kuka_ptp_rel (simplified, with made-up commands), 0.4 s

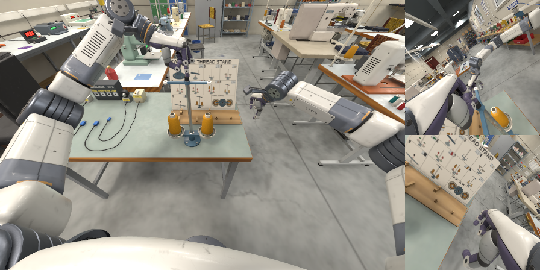R joints 83 36 -82 85 -121 66 -135, 679 -153 142, 0 0 -100, 99 15 0, 41, tips 15 8 117, 15 86 118, 6 44 74, -9 41 66, -22 39 59. L joints 85 40 -53 76 121 -82 -39, 577 135 359, -3 -36 -93, -14 92 -35, 0, tips 21 -44 80, 17 -49 125, 6 -44 74, -10 -40 66, -22 -39 60. Torso joints 609. Camera 124 10 559, 66 10 -74, 15 -99 0

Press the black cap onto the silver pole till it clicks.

R: PTP_REL {A1 0.07, A2 0.27, A3 0.04, A4 0.52, A5 -0.08, A6 0.12, A7 0.23}
R: GRIP(41.9)
L: PTP_REL {A1 1.82, A2 -0.62, A3 0.46, A4 -0.85, A5 0.11, A6 -1.24, A7 1.23}
